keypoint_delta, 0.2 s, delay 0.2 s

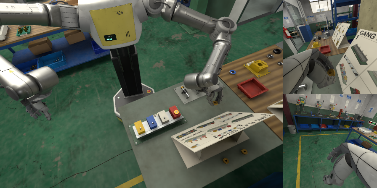R -499 543 257, -6 93 -37, -95 7 32, 51, tips 13 17 134, 26 84 135, 7 84 136, -11 43 71. L 360 719 388, 26 90 -35, -86 5 -51, 21, tips 15 -31 134, 26 -67 135, 7 -69 136, -11 -46 60. Base. Camera 880, -7 84 54, 100 9 0

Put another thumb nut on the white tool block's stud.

R500500500496500502504500499t500500500i500501500m500500500r500500499 L436499488508495495466510496t501483495i499507498m499510496r500501500 B500500500
